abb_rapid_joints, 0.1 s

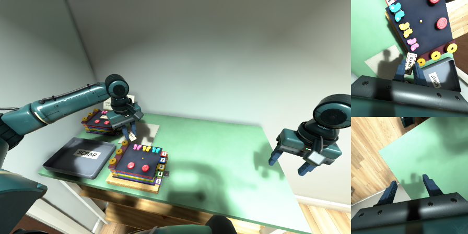R joints 100 55 -102 110 94 -84 64, 434 -240 938, 1 0 -100, 16 99 0, 68. L joints 67 63 -64 109 82 -99 98, 429 309 926, 0 0 -100, -82 58 1, 21. Torso joints 368. Base. Camera 112 25 1309, 76 22 -61, 28 -96 0
T_ROB_R: MoveAbsJ [100.4,54.8,-102.3,110.0,94.0,-84.4,63.8], vmax, fine, tool0;
T_ROB_R: g_MoveTo 67.9;
T_ROB_L: MoveAbsJ [67.4,62.7,-63.7,108.6,82.2,-99.1,97.7], vmax, fine, tool0;
T_ROB_L: g_MoveTo 20.8;
Set_torso [368.0];
Set_base [0.0,0.0,0.0];

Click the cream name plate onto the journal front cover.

T_ROB_R: MoveAbsJ [100.5,54.8,-102.2,110.1,94.0,-84.4,63.9], vmax, fine, tool0;
T_ROB_L: MoveAbsJ [66.6,64.6,-64.4,118.9,83.6,-98.7,130.9], vmax, fine, tool0;
T_ROB_L: g_MoveTo 9.6;
Set_base [0.1,-0.1,0.0];
